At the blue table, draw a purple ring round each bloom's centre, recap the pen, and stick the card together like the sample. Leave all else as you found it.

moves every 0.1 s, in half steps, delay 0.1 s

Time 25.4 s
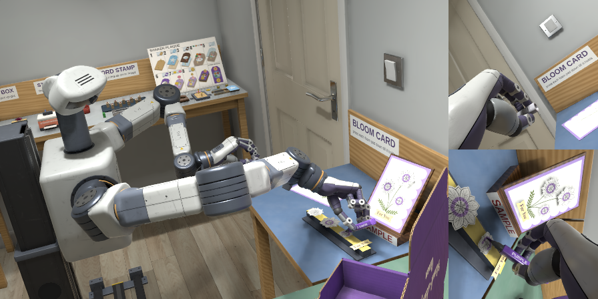C522 R558670514529577443589500545010t516534625i525559625m506558625r490543556l478542551e482608462 L500657608582553524450585484009t516467625i521444626m504443625r488450622l473448610e430619666

R488500487
R494500485e493494489
R500500484
R507500487
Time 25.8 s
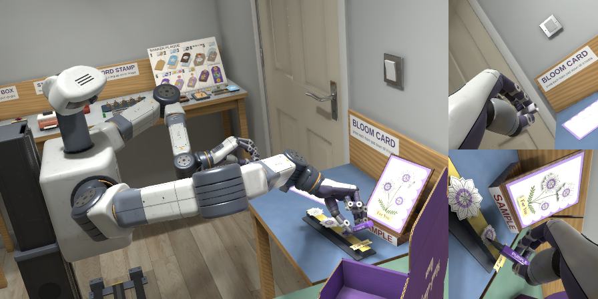C522 R556670511529577443589500545010t516534625i525559625m506559625r490543556l478542551e480607459 L500657608582553524450585484009t516467625i521444626m504443625r488450622l473448610e430619666

R511500491
R513500492
R516500498
R515500504
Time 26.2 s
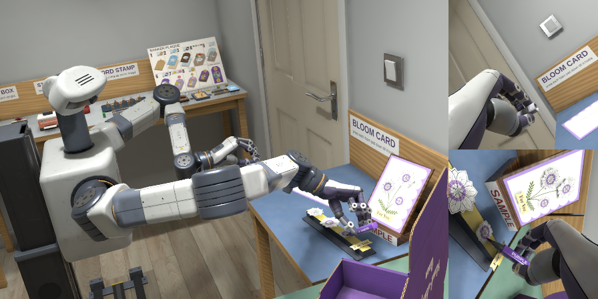C522 R559670509529577443589500545010t516534625i525559625m506559625r490543556l478542551e480608459 L500657608582553524450585484009t516467625i521444626m504443625r488450622l473448610e429619666

R513500509
R509494511
R505488511
R501482508
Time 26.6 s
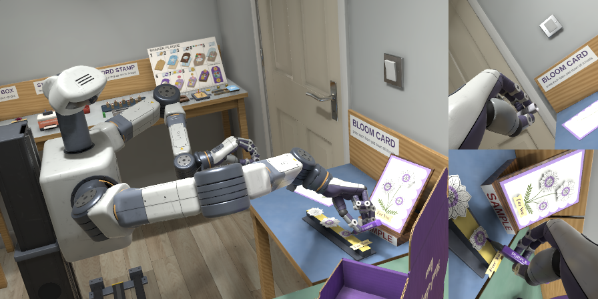C522 R561669512529577443589500545010t516534625i525559625m506558625r490543556l478542551e481607461 L500657608582553524450585484009t516467625i521444626m504443625r488450622l473448610e429619666

R497482508
R481486530
R465492558e510484535
R453498578e514482549
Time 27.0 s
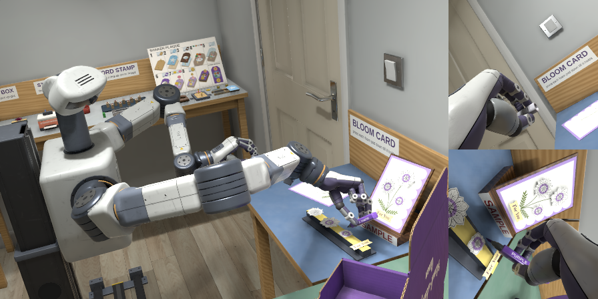C522 R557666518529577443589500545010t516534625i525559625m506558625r490543556l478542551e482605465 L500657608582553524450585484009t516467625i521444626m504443625r488450622l473448610e430618666

R451500582e514486555
R451504582e515492559
R453504578e513492559
R459504563
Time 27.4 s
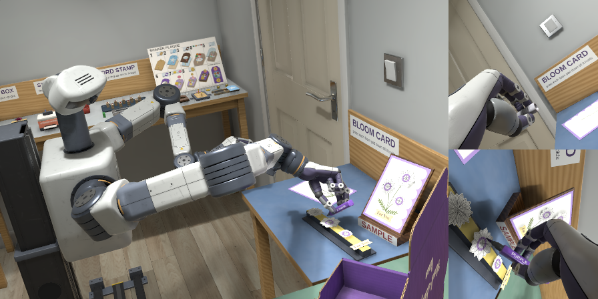C522 R547666535529577443589500545010t516534625i525559625m506558625r490543556l478542551e485603477 L500657608582553524450585484009t516467625i521444626m504443625r488450622l473448610e430618666

R471502546
R485502524
hold
Rt500517494
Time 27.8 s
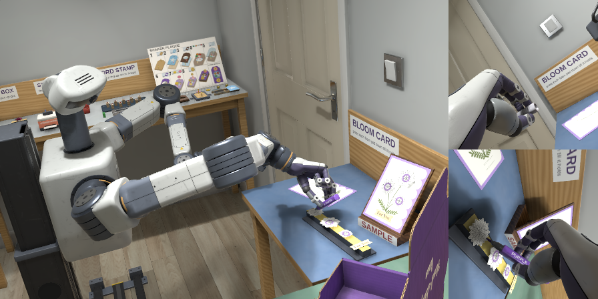C522 R543667541529577443589500545010t516534625i525559625m506558625r490543556l478542551e486603482 L500657608582553524450585484009t516467625i521444626m504443625r488450622l473448610e430618666

hold
R502500500
R504506500
R506514497
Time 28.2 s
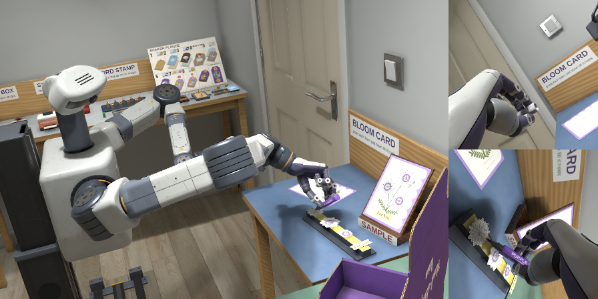C522 R543667541529577443589500545010t515534625i525559625m506558625r490543556l478542551e486603481 L500657608582553524450585484009t516467625i521444626m504443625r488450622l473448610e430618666

R510516497
R512514499
R511508505
R509504511
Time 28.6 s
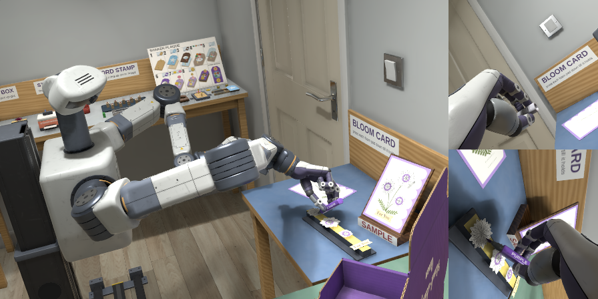C522 R545670541529577443589500545010t515534625i525559625m506559625r490543556l478542551e487605482 L500657608582553524450585484009t516467625i521444626m504443625r488450622l473448610e430618666

R508500513
R504500516
R498500514
R493500513
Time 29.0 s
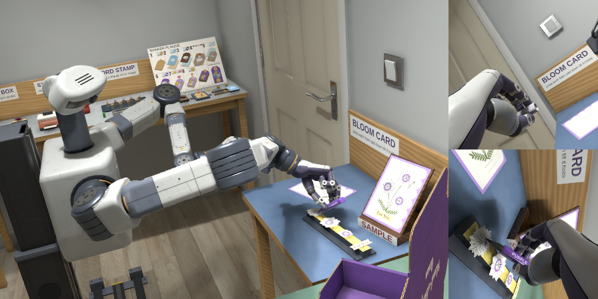C522 R546670544529577443589500545010t515534625i525559625m506559625r490543556l478542551e487605485 L500657608582553524450585484009t516467625i521444626m504443625r488450622l473448610e430618666

R487498510
R484500504
R484500498e496490500
R485500494
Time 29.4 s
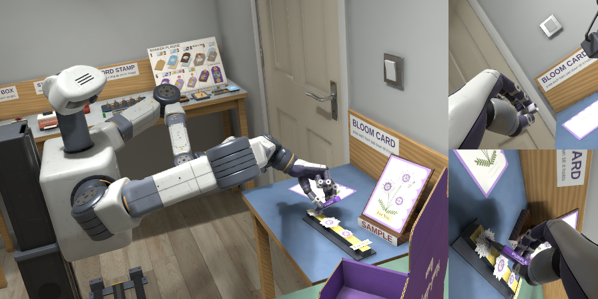C522 R543670545529577443589500545010t515534625i525559625m506559625r490543556l478542551e487605485 L500657608582553524450585484009t516467625i521444626m504443625r488450622l473448610e430619666

R489498491 L500500500
R492500487
R498500484
R502500484
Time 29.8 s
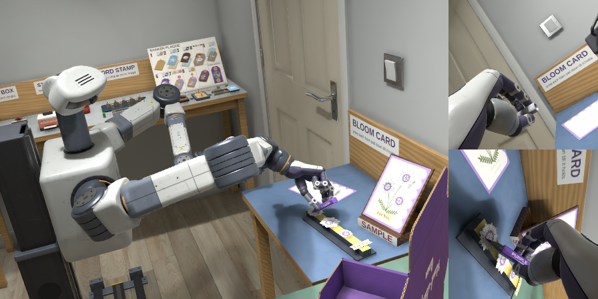C522 R542670543529577443589500545010t515534625i525559625m506559625r490543556l478542551e486604483 L500657608582553524450585484009t516467625i521444626m504443625r488450622l473448610e430619666

R509500487
R513500492
R516500496
R514500500
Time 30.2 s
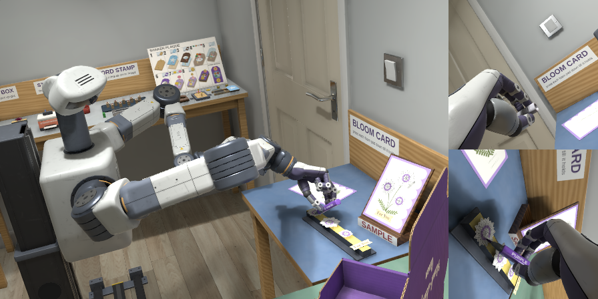C522 R544670541529577443589500545010t515534625i525559625m506559625r490543556l478542551e486604482 L500657608582553524450585484009t516467625i521444626m504443625r488450622l473448610e430619666

R513500507
R511500511
R508494513
R503488512 L502500498
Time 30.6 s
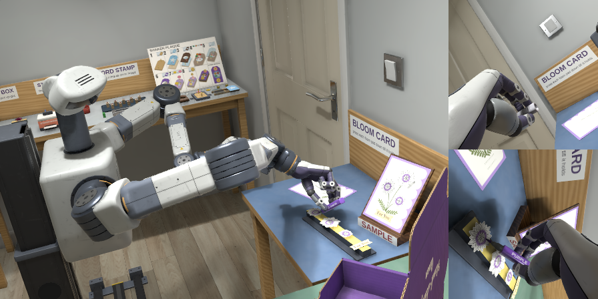C522 R546669543529577443589500545010t515534625i525559625m506559625r490543556l478542551e487605484 L500657608582553524450585484009t516467625i521444626m504443625r488450622l473448610e430619666

R501476508 L505500491
R498464502 L510500483
R494454503505504507500 L515500472500502500500
R486452504510508515500e492476499 L518500468t502482494m500503499
